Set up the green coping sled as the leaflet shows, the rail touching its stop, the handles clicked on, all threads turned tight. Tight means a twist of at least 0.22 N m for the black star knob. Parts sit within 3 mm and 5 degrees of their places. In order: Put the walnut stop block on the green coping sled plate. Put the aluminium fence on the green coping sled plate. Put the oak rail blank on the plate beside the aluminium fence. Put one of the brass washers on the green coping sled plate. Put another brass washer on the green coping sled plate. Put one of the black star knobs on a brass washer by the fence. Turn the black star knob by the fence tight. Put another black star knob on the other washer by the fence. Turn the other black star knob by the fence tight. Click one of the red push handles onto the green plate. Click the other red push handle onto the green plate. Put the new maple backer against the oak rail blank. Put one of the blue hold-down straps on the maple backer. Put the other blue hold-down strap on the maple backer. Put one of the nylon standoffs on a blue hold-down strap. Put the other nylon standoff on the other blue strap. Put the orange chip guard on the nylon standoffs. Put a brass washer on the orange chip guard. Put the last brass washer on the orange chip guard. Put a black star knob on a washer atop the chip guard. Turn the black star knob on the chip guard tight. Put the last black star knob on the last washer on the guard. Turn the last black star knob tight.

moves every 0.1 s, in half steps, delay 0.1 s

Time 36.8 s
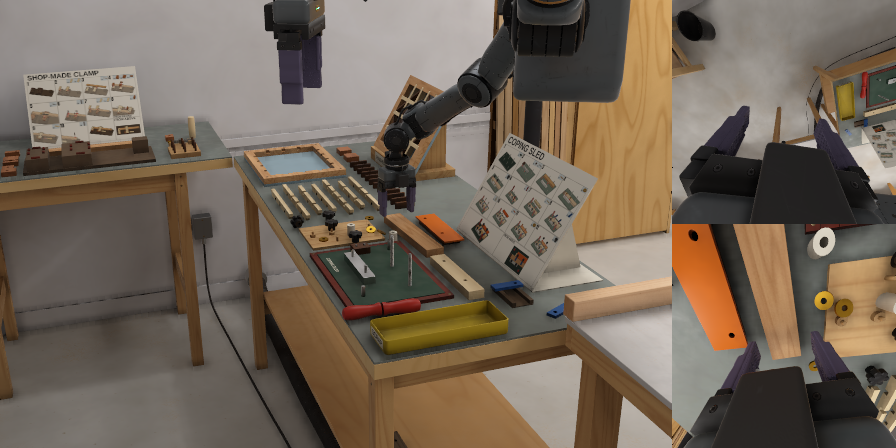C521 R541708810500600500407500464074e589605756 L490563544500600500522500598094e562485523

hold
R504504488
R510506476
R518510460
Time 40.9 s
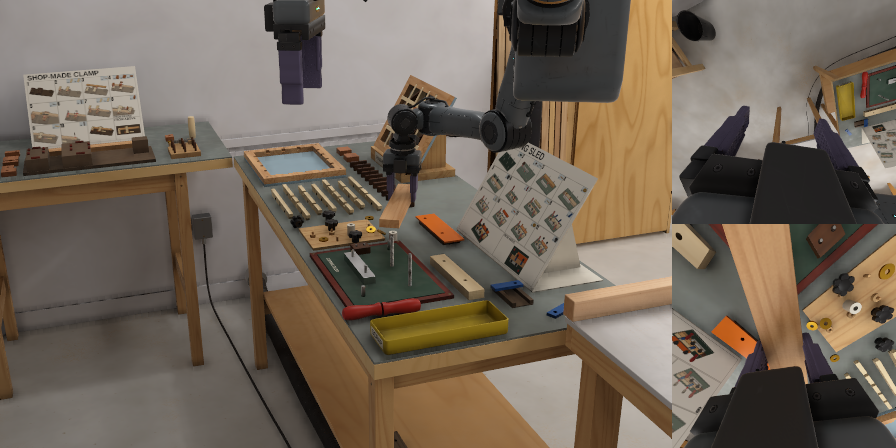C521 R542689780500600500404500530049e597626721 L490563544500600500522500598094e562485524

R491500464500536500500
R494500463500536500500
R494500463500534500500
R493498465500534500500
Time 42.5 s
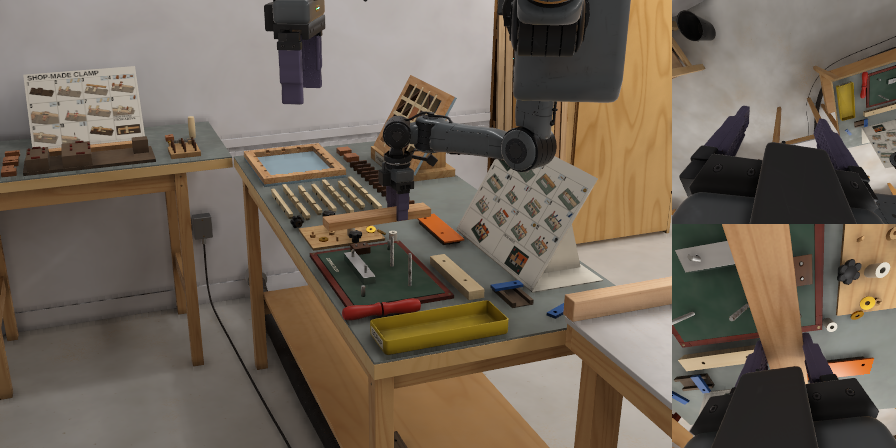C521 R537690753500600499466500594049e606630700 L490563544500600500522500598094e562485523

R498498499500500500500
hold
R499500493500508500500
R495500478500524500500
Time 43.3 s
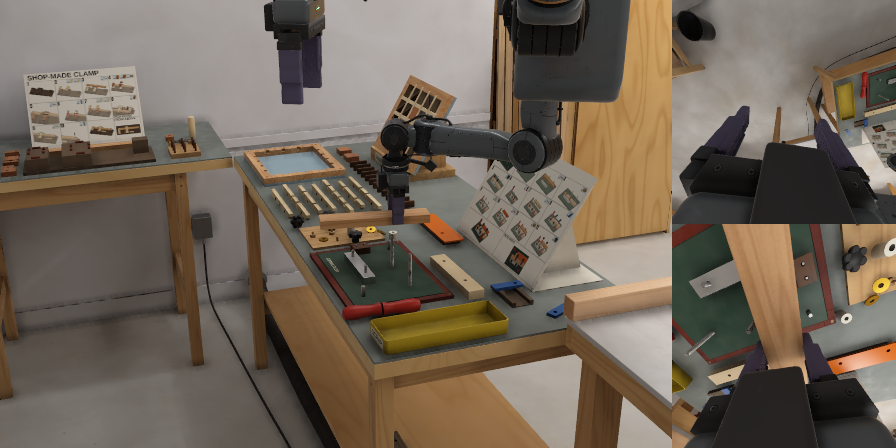C521 R536690745500600500495500600049e610630697 L490563544500600500522500598094e562485523

R493500465500534500500
R493498465500534500500
R493498465499536502500
R494500463499536502500
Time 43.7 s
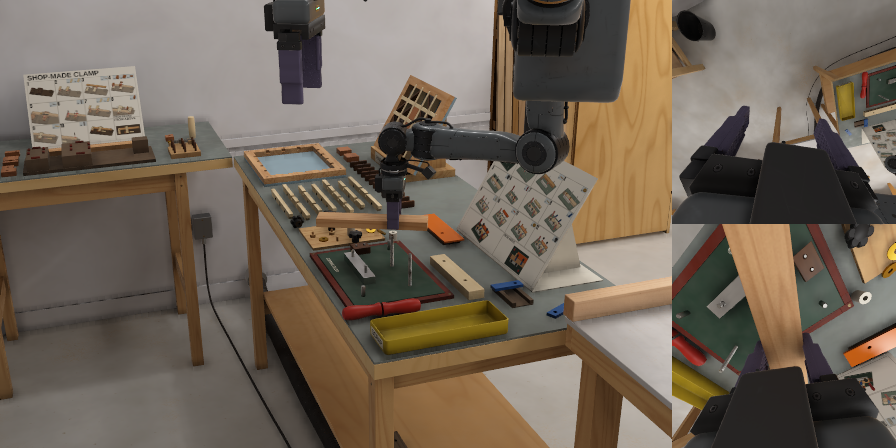C521 R534690737500600499523501597049e613630696 L490563544500600500522500598094e562485524

R494500463500534500500
R493498465500534500500
R494498463499536502500
R494500463499536502500
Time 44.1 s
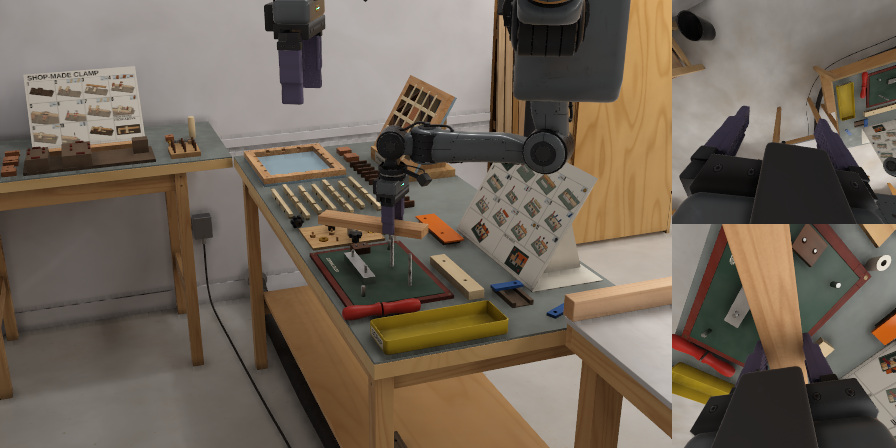C521 R533690729500600499549501587049e617630696 L490563544500600500522500598094e562485524

R493500465500534500500
R493498465500534500500
R493498465502534501500
R494500463502536501500
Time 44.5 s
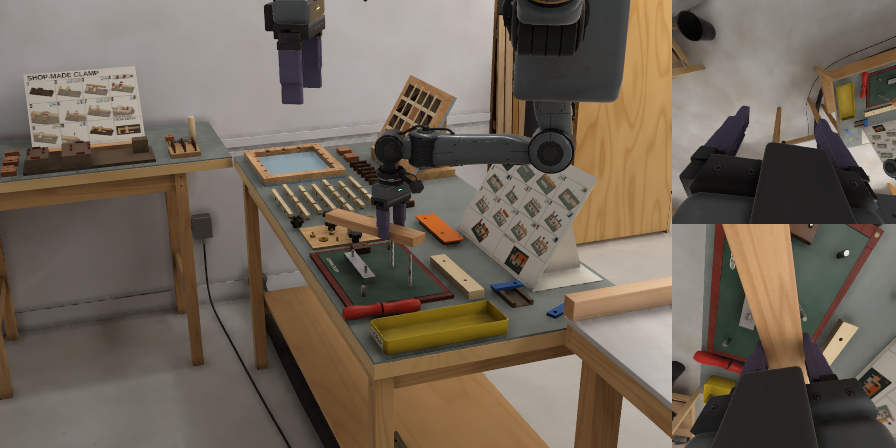C521 R531690721500600500571500571049e619630697 L490563544500600500522500598094e562485524

R493500465500536500500
R492500462499534502500
R492506462500534500500
R494514466500534500500
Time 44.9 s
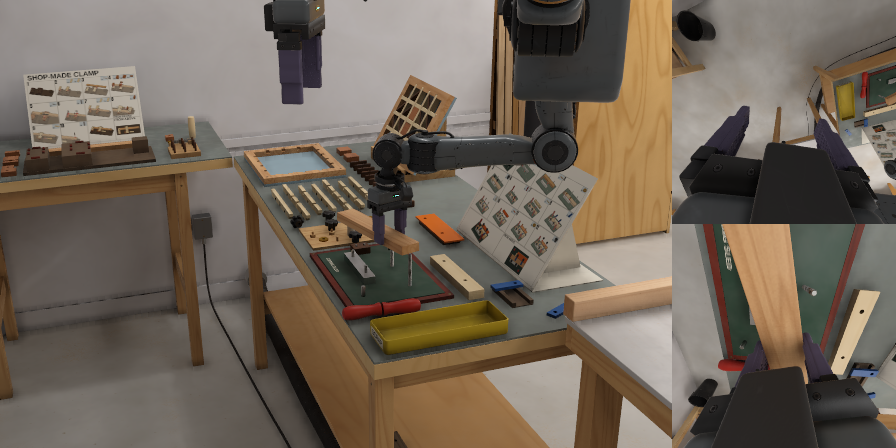C521 R530691712500600500588500548049e619630699 L490563544500600500522500598094e562485524

R493530470500532500500
R495552473500526500500
R495560482502516501500
R499552493
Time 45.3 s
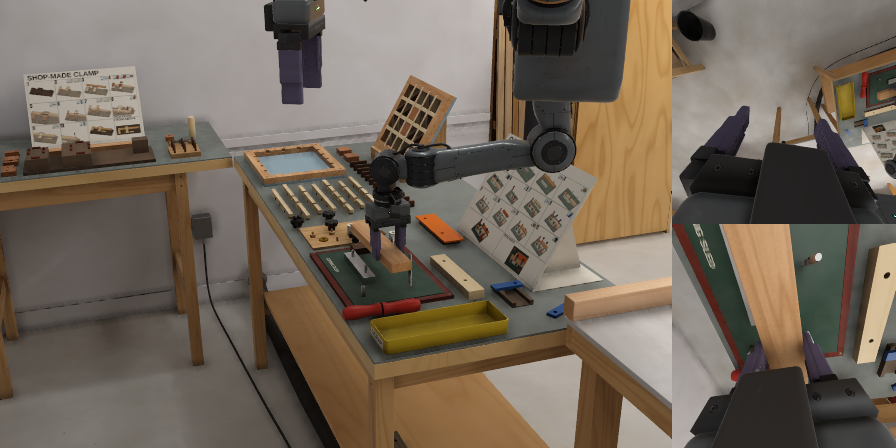C521 R529701707500600500595500530049e617630698 L490563544500600500522500598094e562485524

R500534500
R500514500499500502500
hold
hold
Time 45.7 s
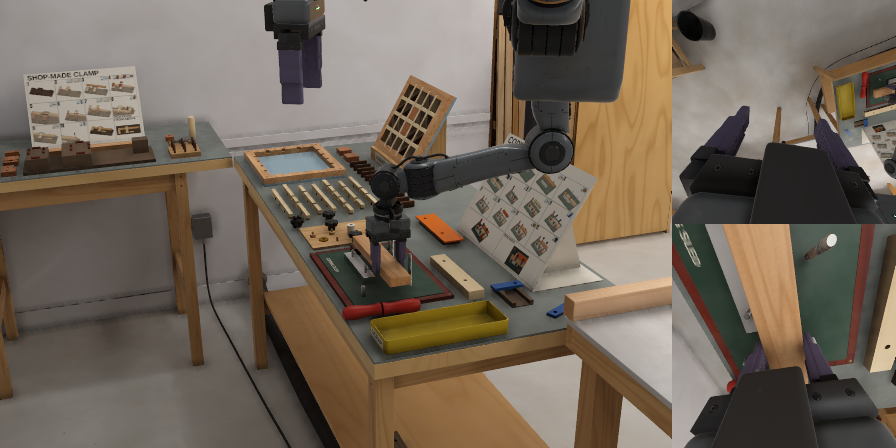C521 R529706707500600499596501530049e616630696 L490563544500600500522500598094e562485523

hold
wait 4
R502512501503502499500
R504526500
R503530499
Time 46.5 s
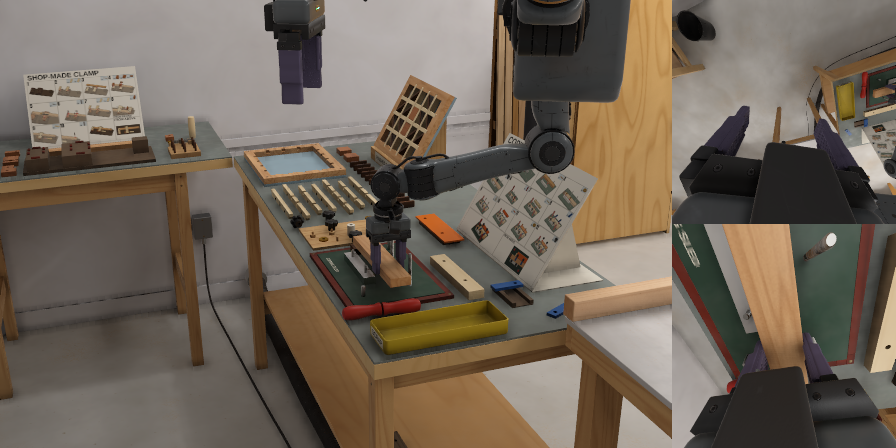C521 R529708707500600500596500529049e616630697 L490563544500600500522500598094e562485523

R500528500
R497522501
R497514501
R496506503
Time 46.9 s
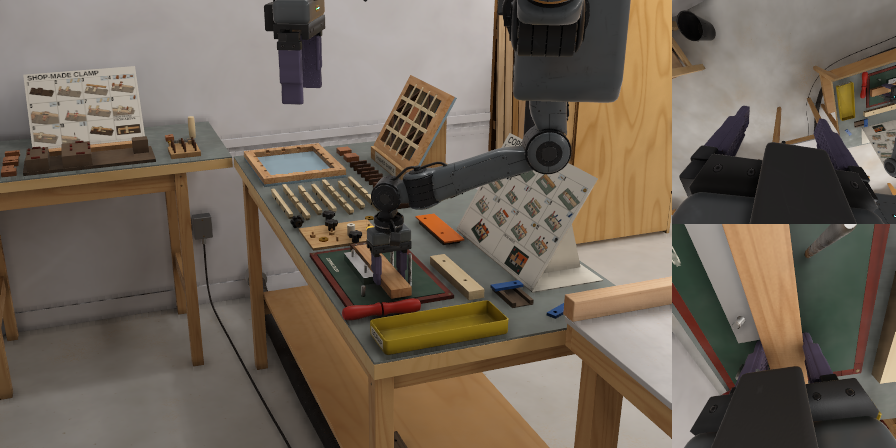C521 R529714707500600500596500529049e614630696 L490563544500600500522500598094e562485523

R496500504
R496498504
R497498505
R497498505
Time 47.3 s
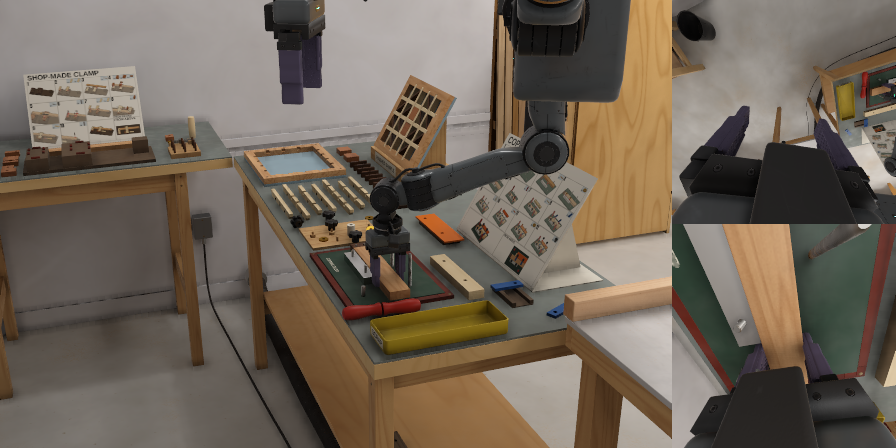C521 R529714707500600500596500529049e613630696 L490563544500600500522500598094e562485523

hold
hold
R497500505500498500510
hold
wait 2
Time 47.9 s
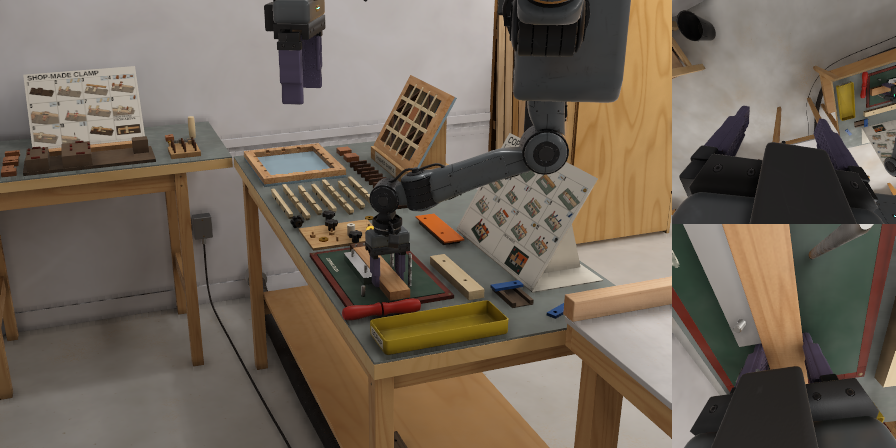C521 R528714707500600500596500529058e613630696 L490563544500600500522500598094e562485523

R499500502500500500500
hold
R500492500
R500476500
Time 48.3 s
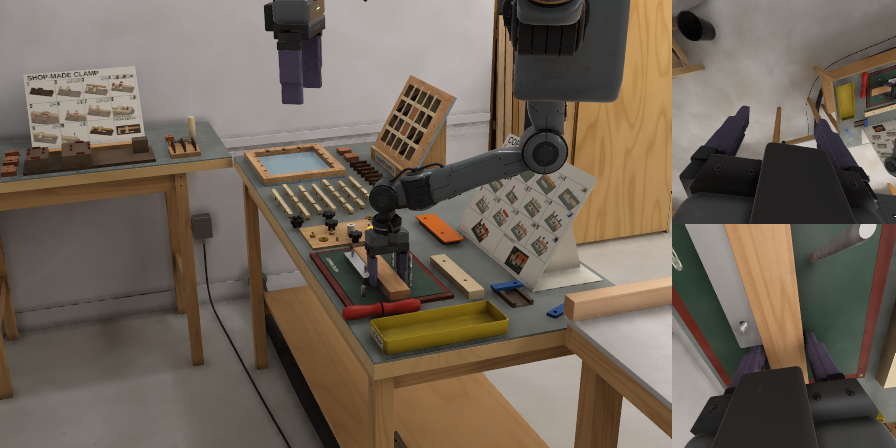C521 R528713708500600500596500529059e613630696 L490563544500600500522500598094e562485523

R500458500
R500440500
R500428500
R500424500
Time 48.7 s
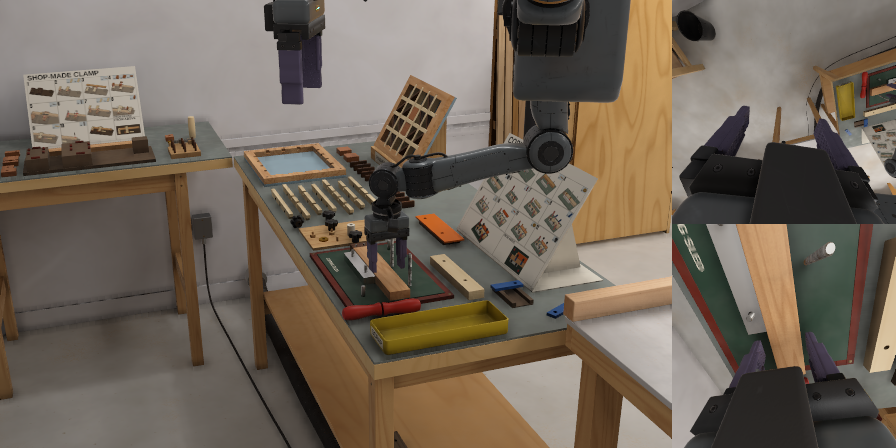C521 R528701708500600500596500529059e617630698 L490563544500600500522500598094e562485523

R500434500
R501450498
R501470498
hold
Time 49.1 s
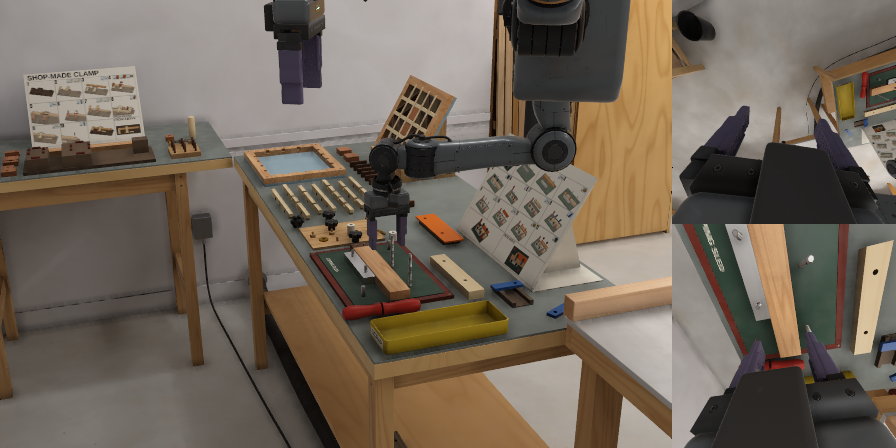C521 R528689707500600500596500529059e618630701 L490563544500600500522500598094e562485523

R500498500
hold
hold
B504501504
B514506515
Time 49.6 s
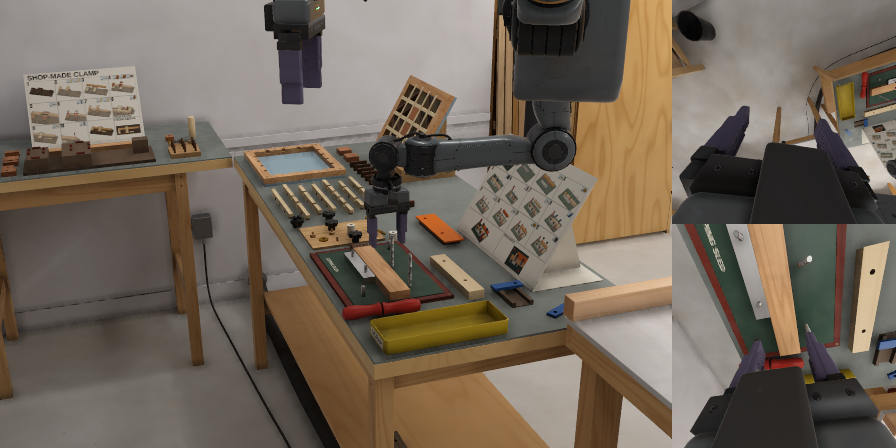C521 R528689707500600500596500529059e617630701 L490563544500600500521500598094e562485523

B528512530
B540518544
B547521551
B548522552
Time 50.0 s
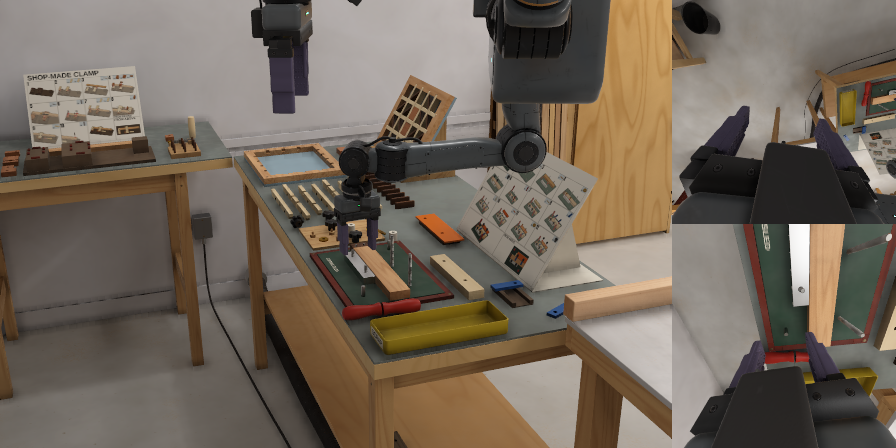C521 R503689693500600500591500541059e593630698 L485563527500600500509500600094e560485515

B543520548
B534516539
B522510525
B509504509
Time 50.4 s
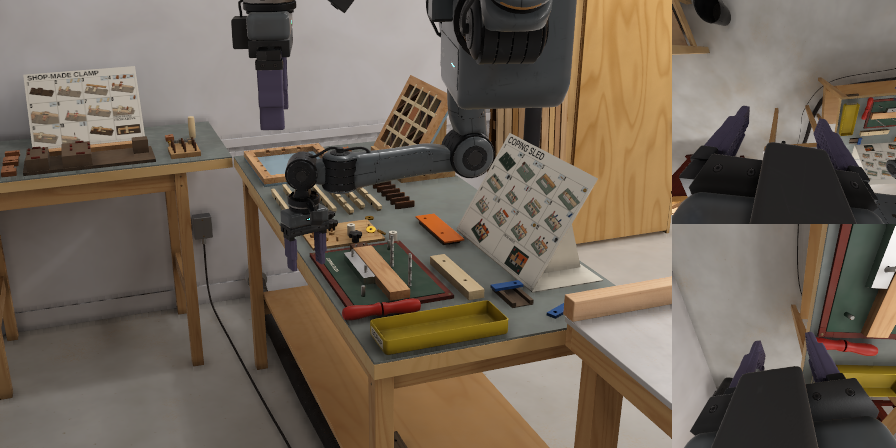C521 R479689676500600500586500552059e568630692 L482563509500600500497500600094e558485506

hold
hold
hold
hold
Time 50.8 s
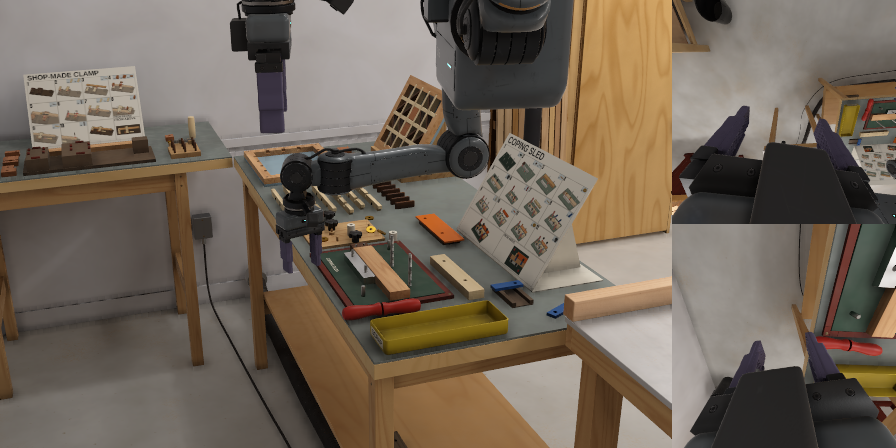C521 R480689676500600500586500551059e569630692 L482563509500600500497500600094e558485506

hold
E493500
E475500
E449500
E420500
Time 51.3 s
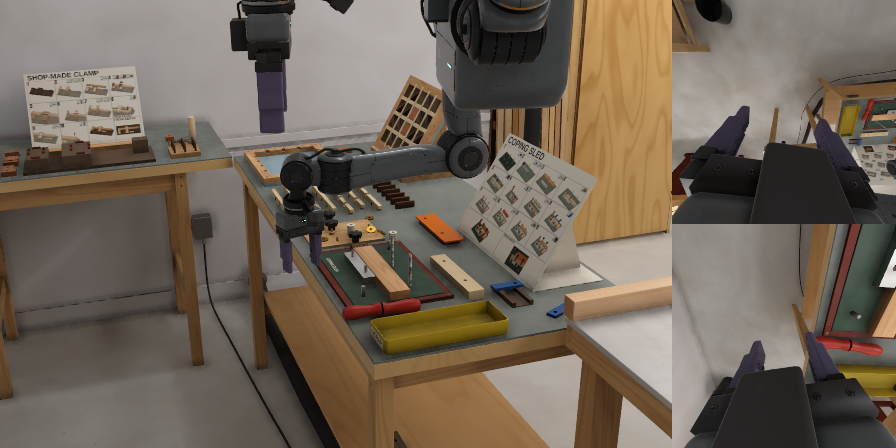C521 R480689676500600500586500552059e568630692 L482563509500600500497500600094e558485506

E392500
E369500
E351501
E341501
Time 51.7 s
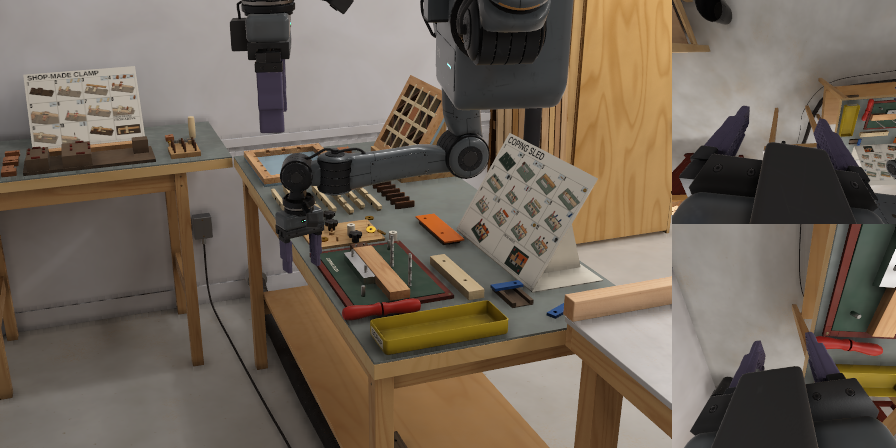C521 R480689676500600500586500552059e568630692 L482563509500600500497500600094e558485506

E337500
E341500
E352500
E369500
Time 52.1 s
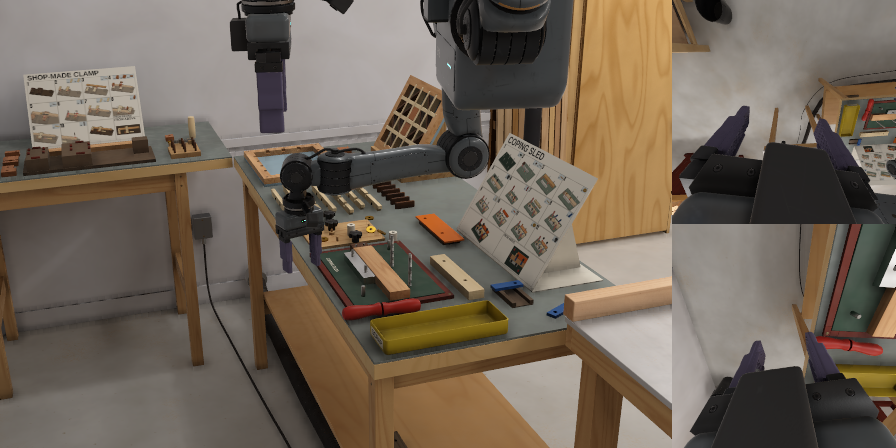C521 R480689676500600500586500552059e568630692 L482563509500600500497500600094e558485506

E392500
E420500
E451500
hold
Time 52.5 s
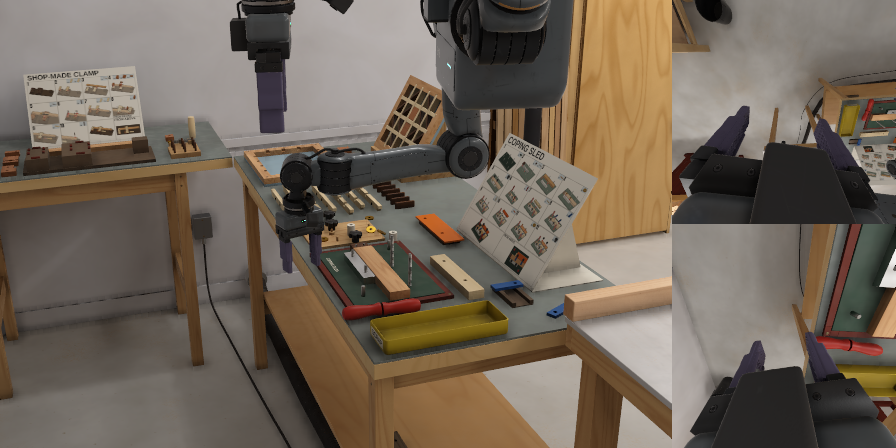C521 R480689676500600500586500552059e568630692 L482563509500600500497500600094e558485506

hold
hold
hold
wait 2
R502504522500496500483
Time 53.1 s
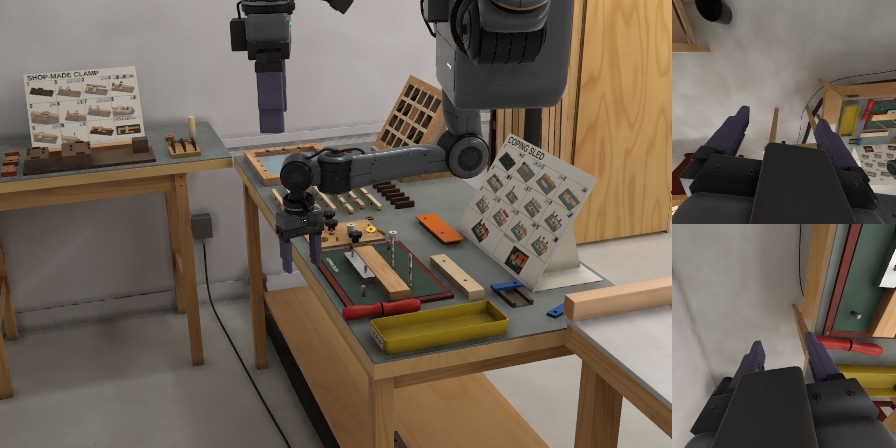C521 R480689676500600500586500552059e568630692 L482563509500600500497500600094e558485506

R504508546500490500500
R509514574500484500500
R509518594500480500500
R510518604500478500500
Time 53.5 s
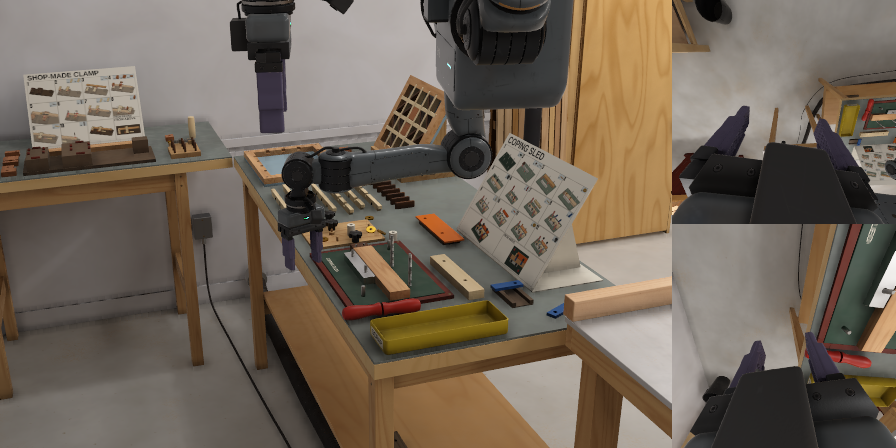C521 R481691689500600500580500559045e571629689 L482563509500600500497500600094e558485506

R510518604500476500500
R510520604502476501500
R510520604502478501500
R510518604500478500500
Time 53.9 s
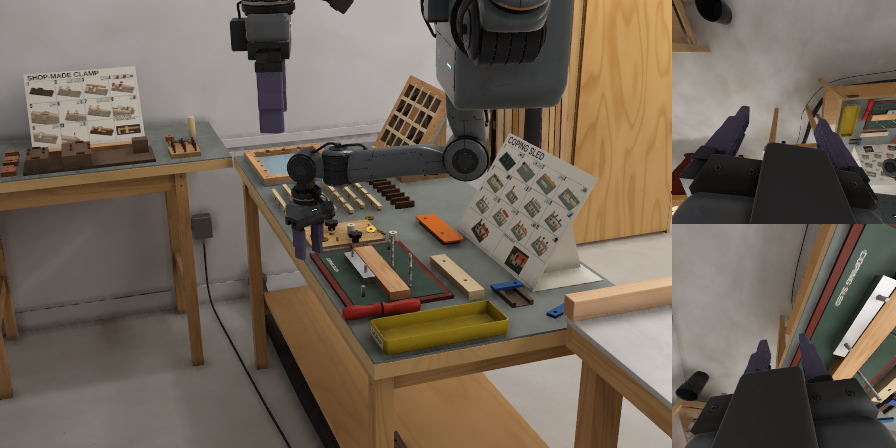C521 R483696712500600500568500573042e568630686 L482563509500600500497500600094e558485506

R510518604501476498500
R509518606503476499500
R509518606502478501500
R510518604500478500500
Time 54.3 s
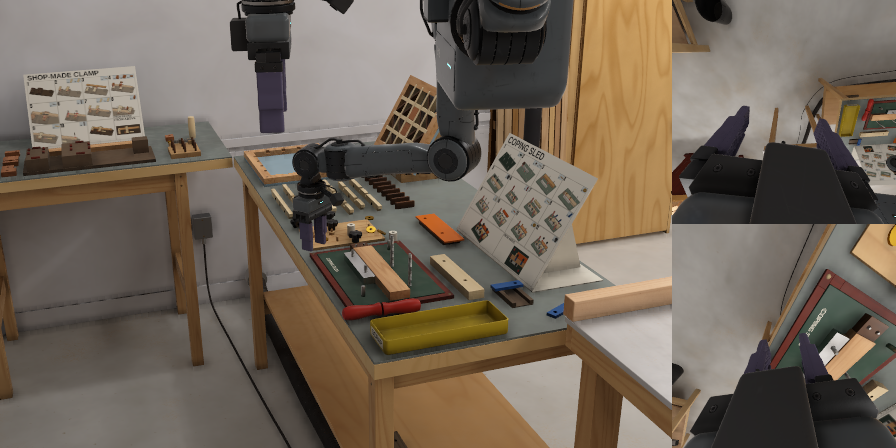C521 R485700736501600500554500584042e560630691 L482563509500600500497500600094e558485506

R510518604500478500500
R511518607502478501500
R512518605502478501500
R510518604500476500500
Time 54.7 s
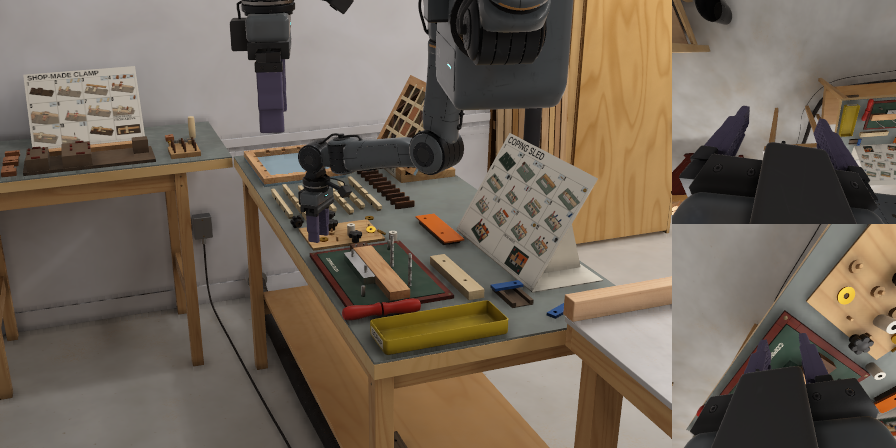C521 R488705759500600500539500592042e553628704 L482563509500600500497500600094e558485506

R508516601500478500500
R508512580502484501500
R506508551502490501500
R502506524500494500500
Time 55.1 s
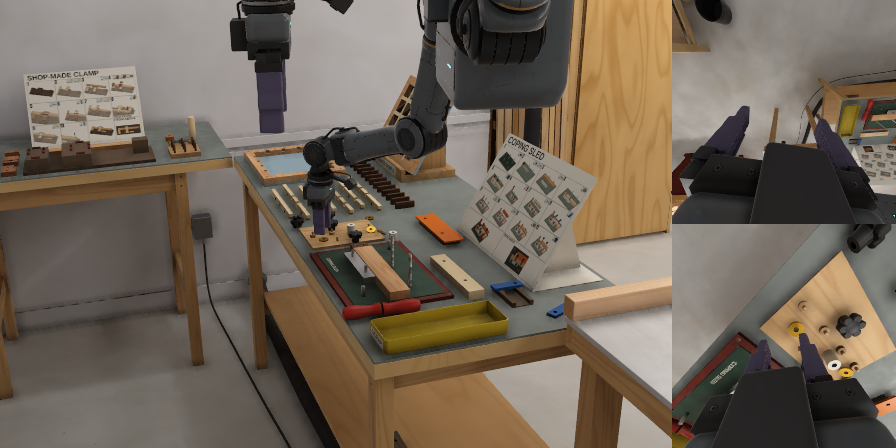C521 R490708779500600500525500597042e547624718 L482563509500600500497500600094e558485506

R500502512
hold
hold
hold
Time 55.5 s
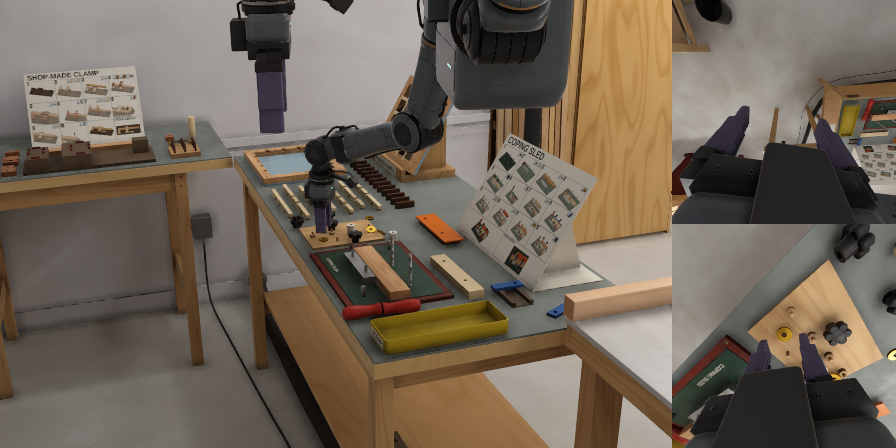C521 R490709781500600500523500597042e547623720 L482563509500600500497500600094e558485506

R500500500501500498495
hold
hold
hold
hold
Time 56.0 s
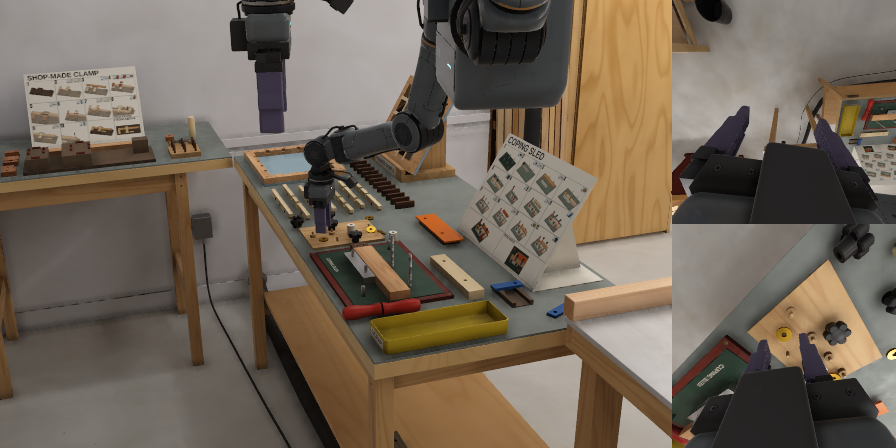C521 R490709781501600500523500597038e547623720 L482563509500600500497500600094e558485506

hold
R500510500
R499526502
R498534503
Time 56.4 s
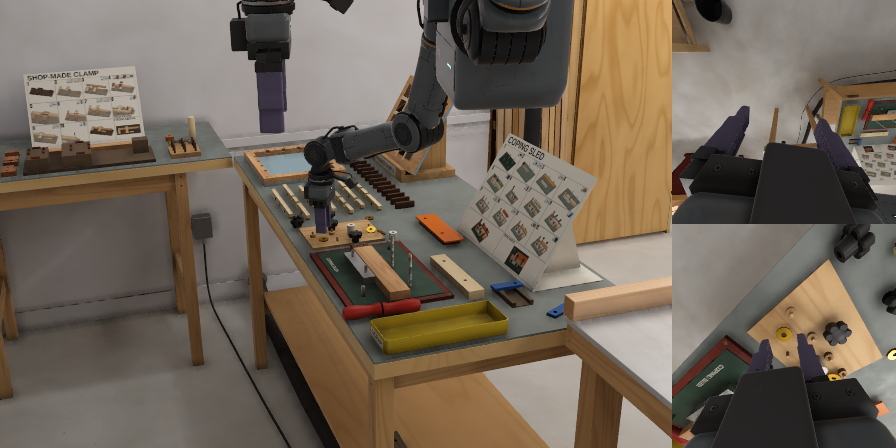C521 R490710781501600500523500597037e546623721 L482563509500600500497500600094e558485506

R499530502
R500520500
hold
R500502500
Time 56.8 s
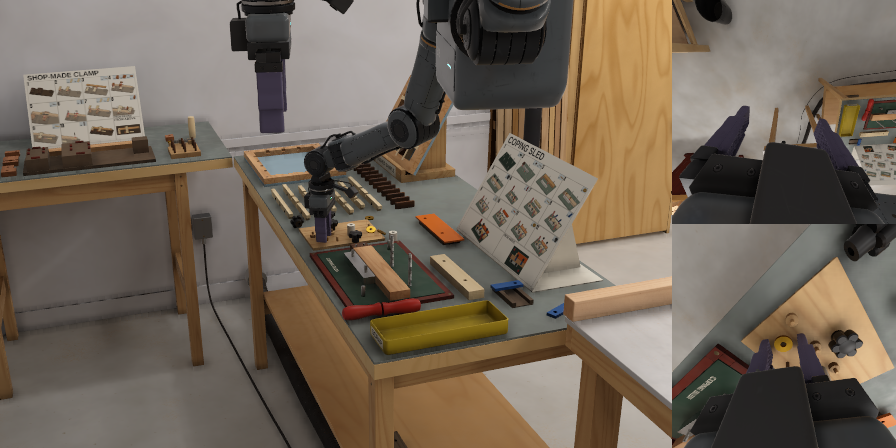C521 R490716781501600500523500597037e544621723 L482563509500600500497500600094e558485506

R500500500500498500463
hold
hold
hold
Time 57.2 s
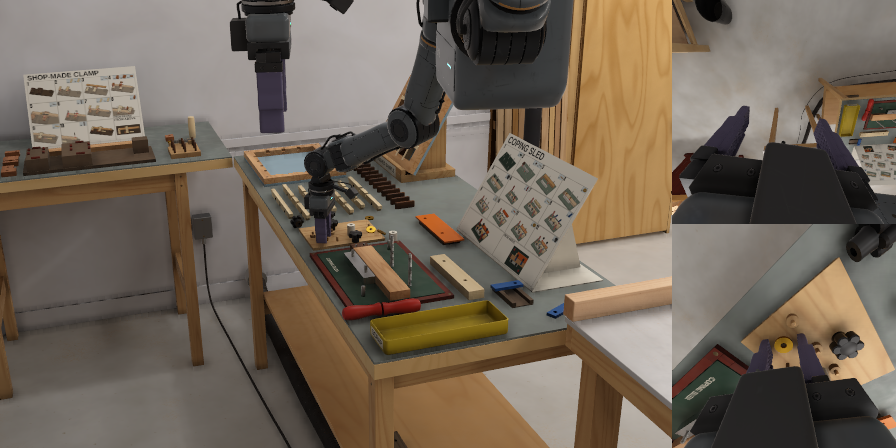C521 R489716781501600500522500598036e545621723 L482563509500600500497500600094e558485506

hold
hold
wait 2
R500484500
R504468493500498500500
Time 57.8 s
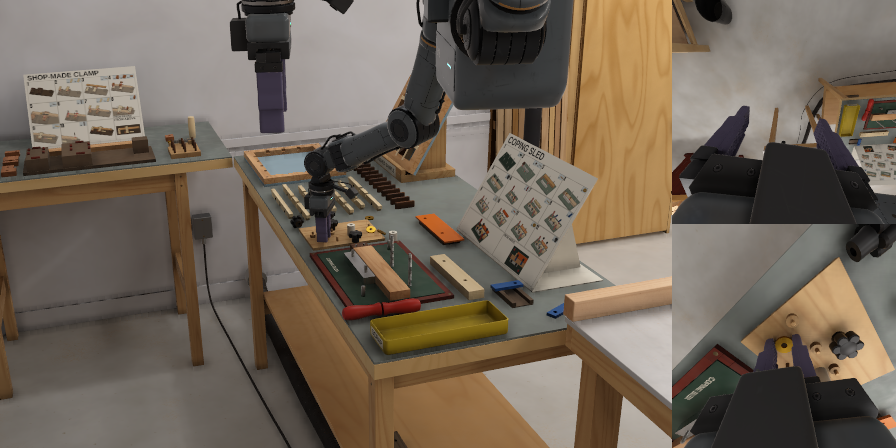C521 R490716781501600500522500598024e545622723 L482563509500600500497500600094e558485506

R512466466500488500500
R524470438500478500500
R530478418500472500500
R532484415500468500500
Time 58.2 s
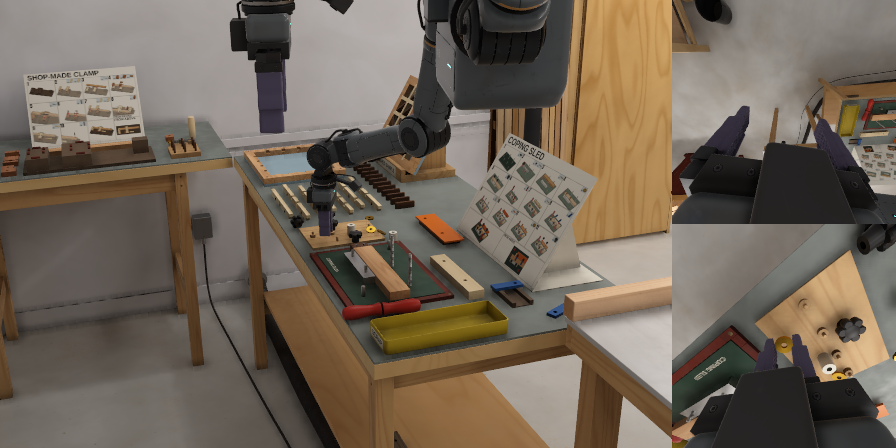C521 R493708772500600501511499599024e555627710 L482563509500600500497500600094e558485506

R533486413498468499500
R533486413498468499500
R532488415498468499500
R530490418498470499500
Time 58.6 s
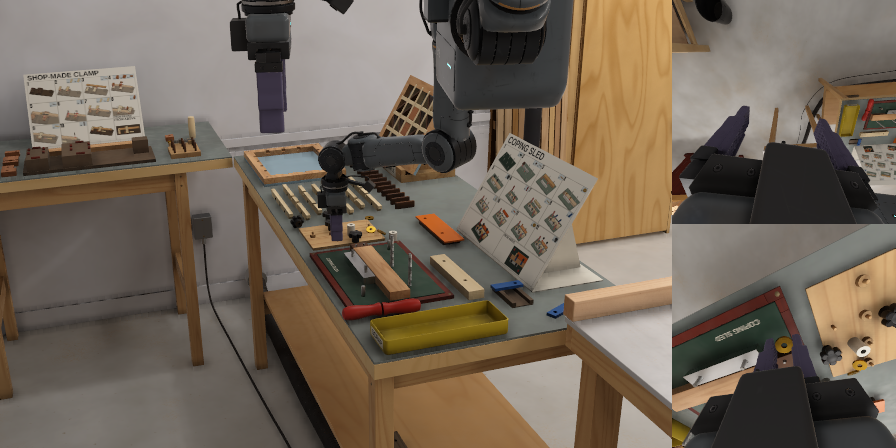C521 R500705753500600501486499599024e567630696 L482563509500600500497500600094e558485506

R523490435497476501500
R515494458499484502500
R506498481
hold
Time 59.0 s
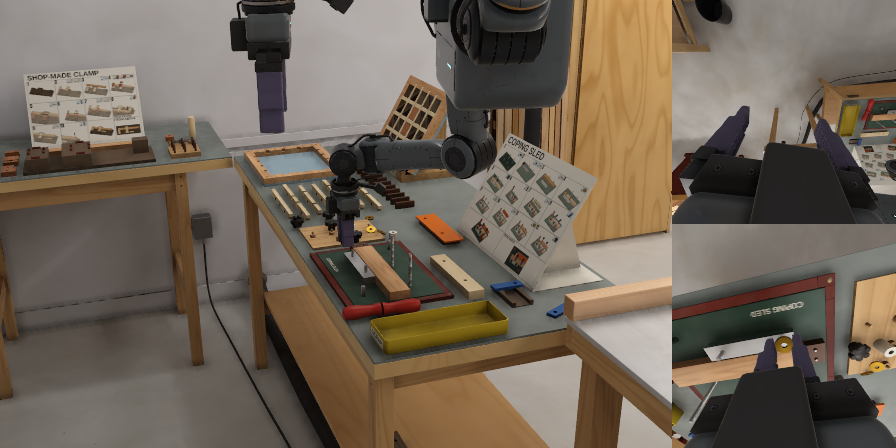C521 R505703741500600501471499596024e573629690 L482563509500600500497500600094e558485506

R498500499498500499500
R500500500
hold
hold
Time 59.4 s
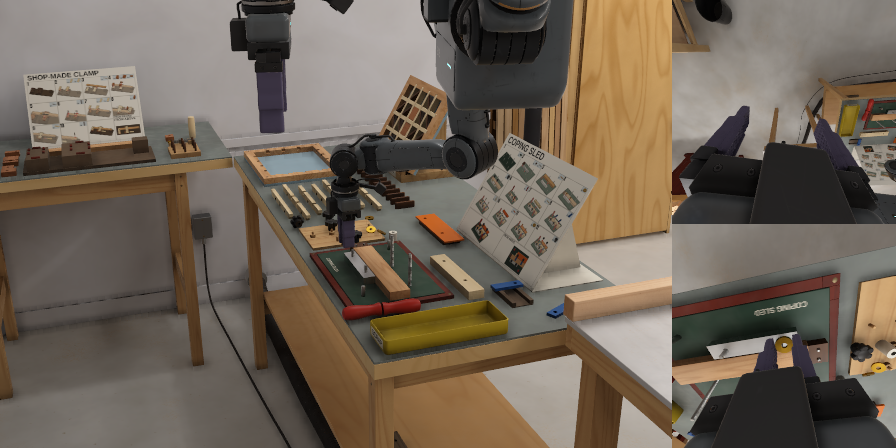C521 R505703740500600500471500596024e572629689 L482563509500600500497500600094e558485506

hold
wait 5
R512504495
R523508492
R522514494
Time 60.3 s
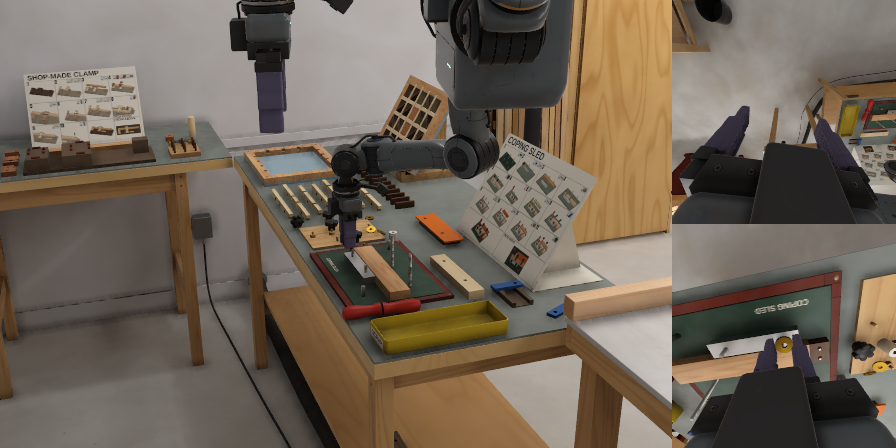C521 R507704739500600500471500596024e574629689 L482563509500600500497500600094e558485506

R510516499
R503516499
R501514498
R500508500
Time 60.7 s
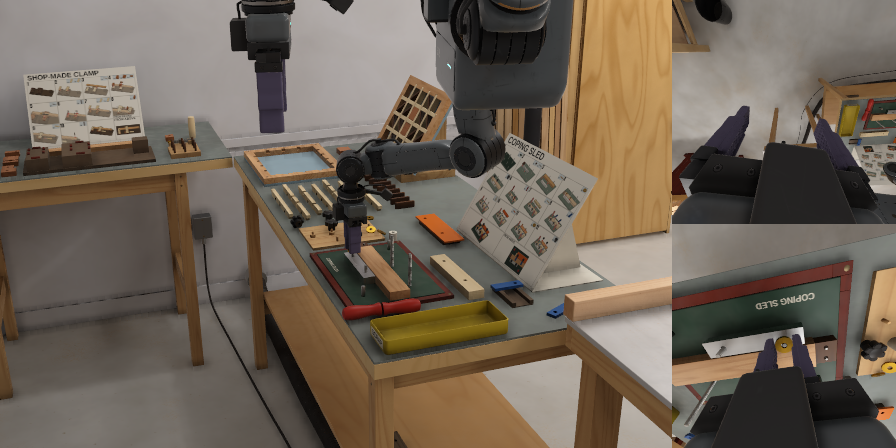C521 R509707739500600500471500596024e577629691 L482563509500600500497500600094e558485506

hold
hold
R500506500
R500512500
hold
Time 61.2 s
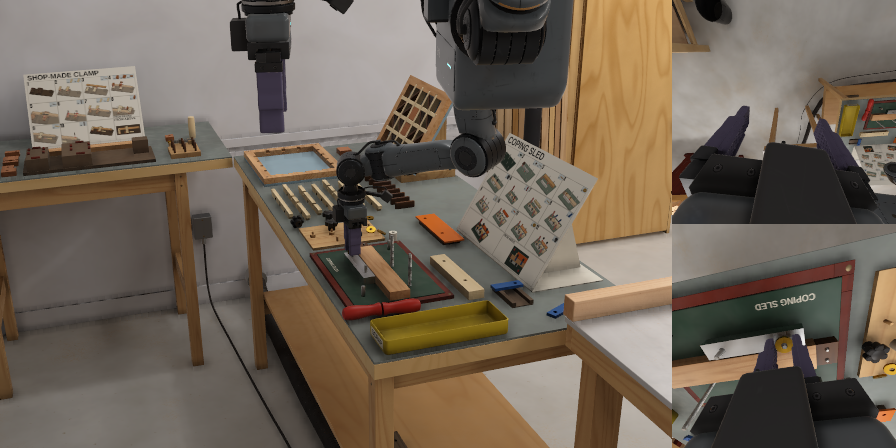C521 R509708739500600500471500596024e577628692 L482563509500600500497500600094e558485506

R500502500
hold
hold
R500500500500500500514
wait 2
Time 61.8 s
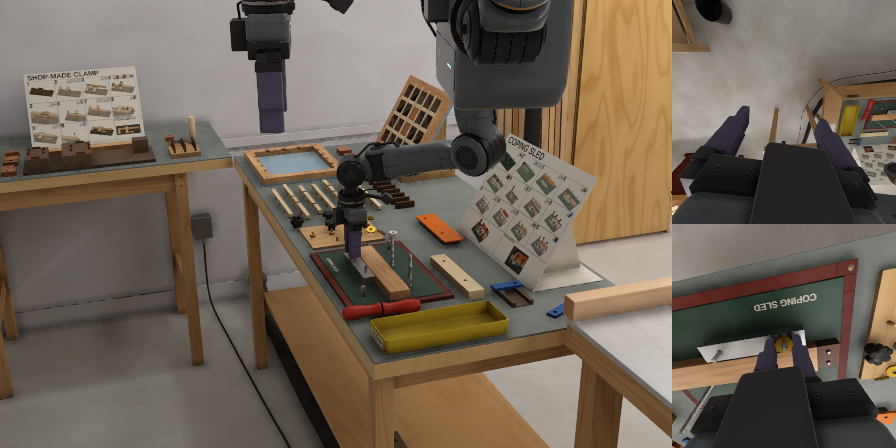C521 R509709739500600500471500596024e577628692 L482563509500600500497500600094e558485506

hold
hold
hold
R500496500
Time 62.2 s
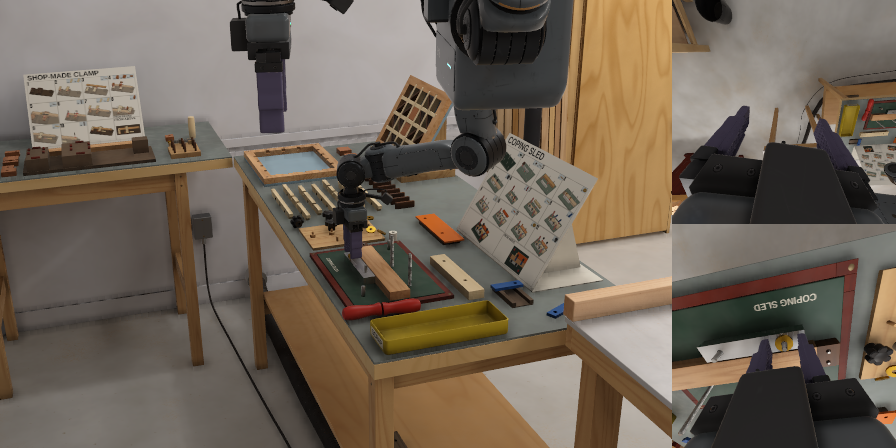C521 R509709739500600500471500596038e577628692 L482563509500600500497500600094e558485506

R499480502500502500500
R500464509500506500500
R503462531502518501500
R508470551500530500512
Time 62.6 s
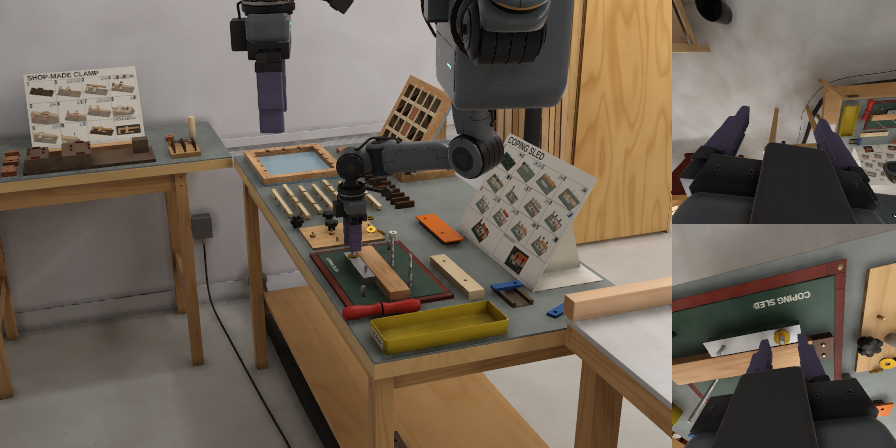C521 R509703742500600500478500597038e574629688 L482563509500600500497500600094e558485506

R511478559500536500500
R509484558500538500500
R512484560501536498500
R510484560501536498500
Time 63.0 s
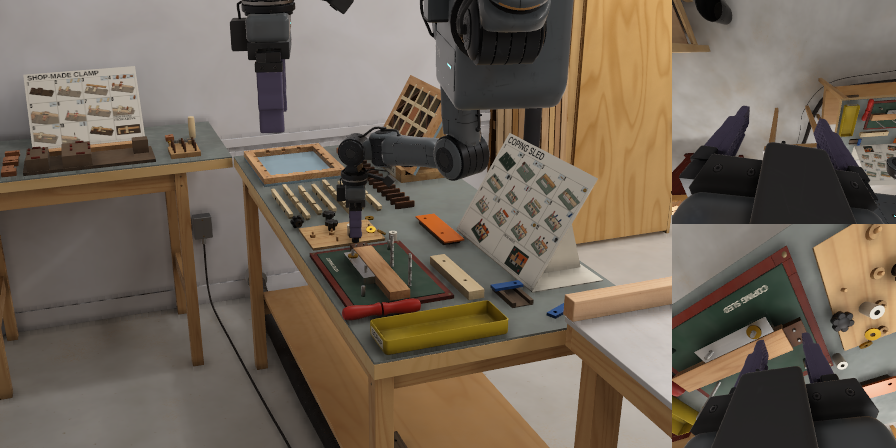C521 R511699755500600500506500600050e566630689 L482563509500600500497500600094e558485506

R509484562500538500500
R510484560500538500500
R510482560501536498500
R510484560501536498500
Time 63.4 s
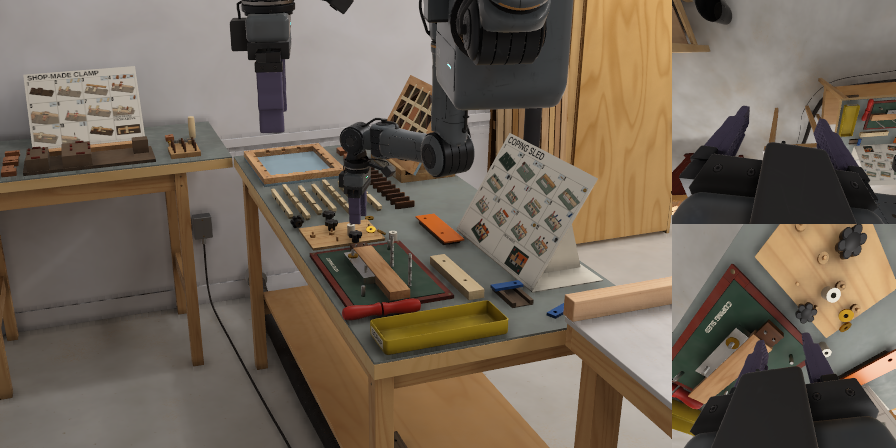C521 R513695769500600500534500594050e559630695 L482563509500600500497500600094e558485506

R508484559502536501500
R509484558502536501500
R511484559500538500500
R510484560500538500500
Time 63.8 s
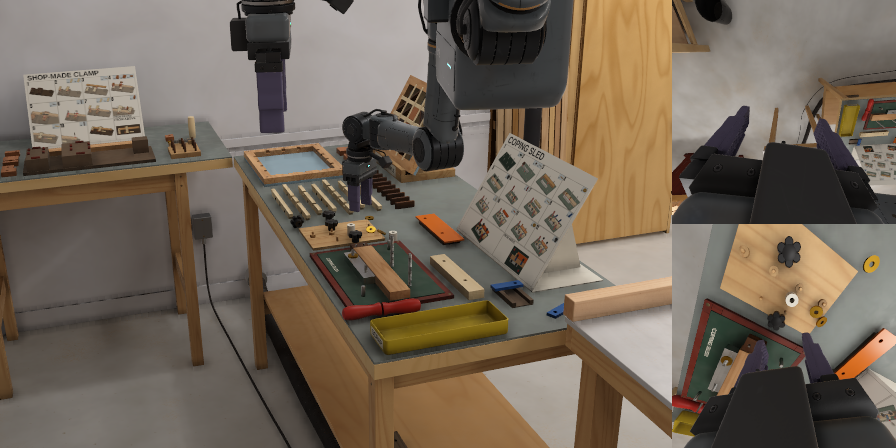C521 R515692782500600500559500581050e555629703 L482563509500600500497500600094e558485506

R508484559500536500500
R510484560501536498500
R510484560503536499500
R510484560502536501500
